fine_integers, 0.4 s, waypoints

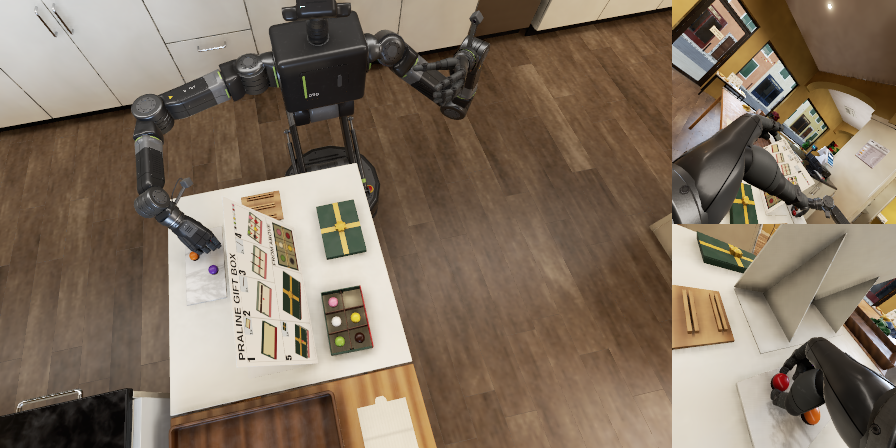R 501 -455 875, -2 11 -99, 76 65 6, 14, tips 15 26 124, 15 65 125, 7 44 72, -10 40 65, -21 39 58. L 358 225 1232, 9 -99 5, -96 -10 -25, 96, tips 15 12 123, 21 -106 124, 4 -106 125, -13 -107 122, -28 -104 102. Base. Camera 1038 -143 1940, -43 6 -90, 22 97 -4
50107,-45459,87480,-12811,-27996,-1380,1377,1538,2572,12432,1549,6525,12511,663,4373,7240,-1006,4024,6457,-2107,3945,5784,35756,22471,123203,11142,-13155,14857,9600,1502,1199,12308,2111,-10567,12423,397,-10621,12529,-1256,-10689,12155,-2815,-10438,10222,0,0,0

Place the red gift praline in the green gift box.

50413,-45572,91521,-12916,-28066,-1403,0,1608,3338,12342,1622,5870,12431,665,4372,6842,-998,4010,6006,-2101,3922,5440,35761,22462,123206,11087,-13131,14889,9600,1500,1195,12310,2112,-10562,12425,397,-10616,12531,-1257,-10691,12154,-2815,-10435,10223,0,-9,1
